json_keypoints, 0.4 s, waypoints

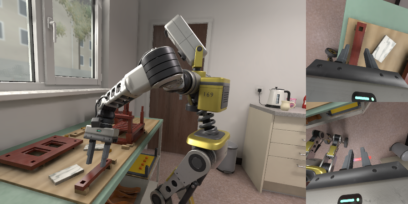R 300 -341 241, 0 1 -100, 42 -91 0, 22. L 153 532 73, -14 31 -94, 91 42 0, 44. Base. Camera -289 789 357, 62 -78 -13, -78 -62 5
{"right": {"points": [299.6, -341.4, 360.7, 290.8, -321.7, 240.8, 308.5, -359.6, 240.6]}, "left": {"points": [169.9, 494.7, 185.8, 181.6, 545.7, 73.1, 123.6, 518.6, 73.0]}, "base": [0.0, 0.0, 0.000]}

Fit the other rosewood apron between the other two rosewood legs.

{"right": {"points": [299.5, -341.2, 360.7, 290.7, -321.6, 240.8, 308.4, -359.5, 240.6]}, "left": {"points": [170.1, 494.8, 151.4, 182.1, 545.7, 38.7, 124.0, 518.9, 38.6]}}
